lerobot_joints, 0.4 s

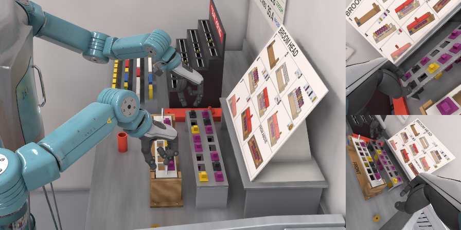R joints 71 66 -60 118 69 -66 24, 490 -263 203, 0 0 -100, 90 43 0, 9, tips 15 30 124, 16 64 125, 6 44 74. L joints 58 23 -47 92 26 -86 44, 598 143 133, 0 -1 -100, -100 -1 0, 9, tips 15 -30 125, 16 -65 126, 7 -43 73. Torso joints 321. Base. Camera 461 -1185 899, 5 85 -52, 100 -5 2
{"right_j1.pos": 70.8, "right_j2.pos": 66.5, "right_j3.pos": -59.8, "right_j4.pos": 117.8, "right_j5.pos": 69.2, "right_j6.pos": -66.0, "right_j7.pos": 24.3, "right_grip.pos": 10, "right_thumb_x.pos": 15.0, "right_thumb_y.pos": 29.5, "right_thumb_z.pos": 124.3, "right_index_x.pos": 15.6, "right_index_y.pos": 63.8, "right_index_z.pos": 125.1, "right_middle_x.pos": 5.8, "right_middle_y.pos": 43.7, "right_middle_z.pos": 74.5, "left_j1.pos": 58.3, "left_j2.pos": 22.7, "left_j3.pos": -46.8, "left_j4.pos": 91.6, "left_j5.pos": 26.3, "left_j6.pos": -85.8, "left_j7.pos": 43.8, "left_grip.pos": 10, "left_thumb_x.pos": 14.9, "left_thumb_y.pos": -29.6, "left_thumb_z.pos": 124.6, "left_index_x.pos": 15.7, "left_index_y.pos": -64.5, "left_index_z.pos": 125.9, "left_middle_x.pos": 6.7, "left_middle_y.pos": -43.2, "left_middle_z.pos": 73.0, "t1.pos": 321.3, "forward.pos": 0.0, "left.pos": 0.0, "turn_left.pos": 0.0}

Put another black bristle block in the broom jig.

{"right_j1.pos": 70.8, "right_j2.pos": 66.5, "right_j3.pos": -59.8, "right_j4.pos": 117.8, "right_j5.pos": 69.2, "right_j6.pos": -66.0, "right_j7.pos": 24.3, "right_grip.pos": 9, "right_thumb_x.pos": 15.0, "right_thumb_y.pos": 28.8, "right_thumb_z.pos": 124.3, "right_index_x.pos": 15.4, "right_index_y.pos": 64.3, "right_index_z.pos": 125.0, "right_middle_x.pos": 6.2, "right_middle_y.pos": 43.4, "right_middle_z.pos": 74.3, "left_j1.pos": 56.5, "left_j2.pos": 22.4, "left_j3.pos": -47.5, "left_j4.pos": 87.3, "left_j5.pos": 24.8, "left_j6.pos": -80.5, "left_j7.pos": 42.3, "left_grip.pos": 4, "left_thumb_x.pos": 14.9, "left_thumb_y.pos": -34.6, "left_thumb_z.pos": 124.6, "left_index_x.pos": 15.7, "left_index_y.pos": -59.0, "left_index_z.pos": 125.9, "left_middle_x.pos": 6.6, "left_middle_y.pos": -43.3, "left_middle_z.pos": 73.4, "t1.pos": 321.2, "forward.pos": 0.0, "left.pos": 0.1, "turn_left.pos": 0.0}
